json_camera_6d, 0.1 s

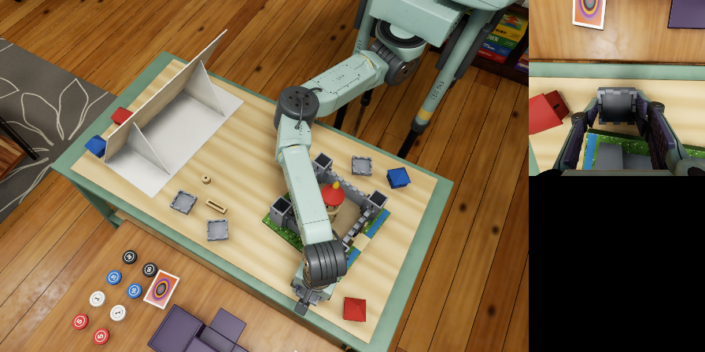R 112 273 935, 1 48 88, -87 -43 24, 53. Base. Camera 985, 0 -48 -88
{"arm": {"position": [0.112, 0.273, 0.935], "rotation": [-0.489, 0.769, -0.412, -0.873, -0.427, 0.238], "gripper": 0.053}, "base": [0.000, 0.000, 0.000]}

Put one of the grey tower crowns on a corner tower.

{"arm": {"position": [0.112, 0.272, 0.932], "rotation": [-0.489, 0.769, -0.412, -0.872, -0.427, 0.239], "gripper": 0.042}, "base": [0.000, 0.000, 0.000]}
